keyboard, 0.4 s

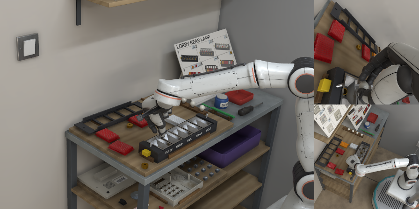R 72 859 1512, 27 94 23, -47 -9 88, 16, tips 22 48 176, 33 85 178, 9 85 177, -14 58 86, -30 57 78. Camera 969, 3 45 89, 100 -7 0

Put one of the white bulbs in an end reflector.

> f28 s13 e1 x3
